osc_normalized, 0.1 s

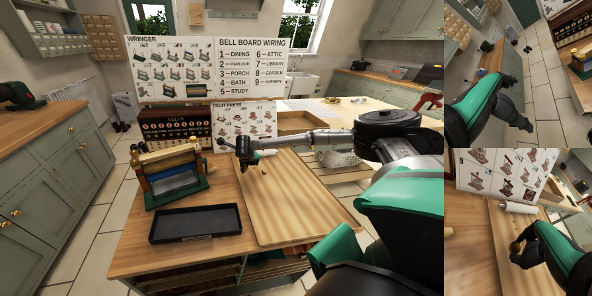R 470 -389 90, 1 0 -100, 49 -87 0, 13, tips 15 27 124, 15 64 125, 6 45 63, -10 42 56, -22 42 51. L 419 338 505, 0 0 -100, -100 0 0, 96, tips 15 12 123, 21 -106 124, 4 -106 125, -13 -107 122, -28 -104 102. Base. Head -29 35. Camera 89 -43 574, 70 -40 -59, -49 -87 1

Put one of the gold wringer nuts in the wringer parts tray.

[-0.020, -0.025, -0.096, 0.001, 0.001, -0.028, 1.00, 0.000, 0.000, 0.000, 0.000, 0.000, 0.000, 0.000, 0.000, 0.000, 0.000, 0.000, 0.000, 0.000, 0.000, 0.000, 0.000, 0.000, 0.000, 0.000, 0.000, 0.000, -1.00, 0.000, 0.000, 0.000, 0.000, 0.000, 0.000, 0.000, 0.000, 0.000, 0.000, 0.000, 0.000, 0.000, 0.000, 0.000, 0.000, 0.000, 0.000, 0.000, 0.000]
